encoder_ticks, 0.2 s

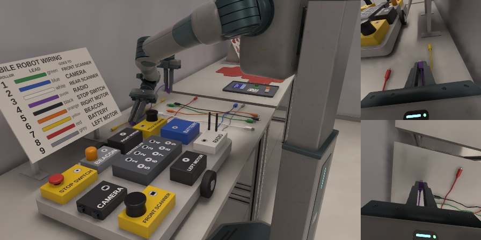R joints 74 28 -88 68 81 -78 -66, 720 -210 64, -2 5 -100, -96 -28 0, 16. L joints 71 -4 -117 46 77 -109 -18, 614 163 18, -23 76 -61, 96 29 0, 16. Torso joints 827. Base. Camera -331 994 542, 58 -72 -39, -78 -63 0
2887,2370,1049,2824,2975,1160,1296,16,2860,2002,717,2567,2927,813,1845,16,827,0,0,2048

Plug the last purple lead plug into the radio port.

2887,2369,1052,2819,2982,1157,1290,0,2867,2012,723,2592,2929,815,1861,0,827,0,0,2048
